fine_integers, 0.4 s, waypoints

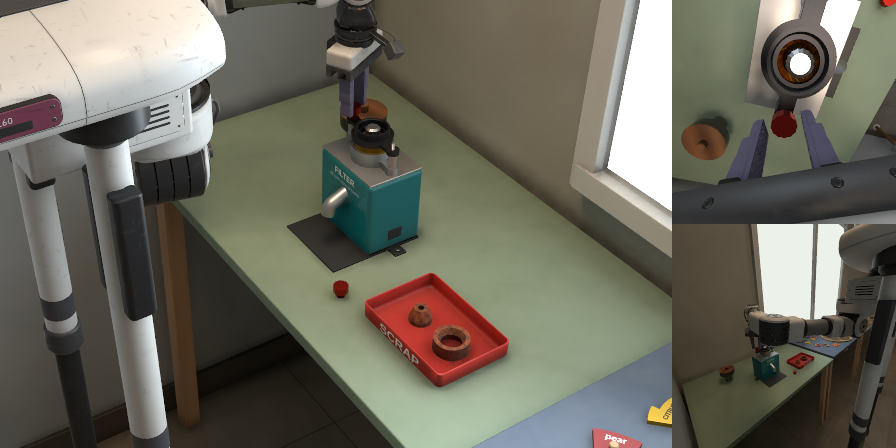R 688 215 224, 0 0 -100, -89 -46 0, 36. Base. Camera -245 -1120 1212, 44 66 -61, 83 -55 2
68822,21507,22449,26812,-16302,25,3558,0,0,0

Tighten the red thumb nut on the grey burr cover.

68815,21451,22491,27947,-14271,29,0,-3,-6,-1
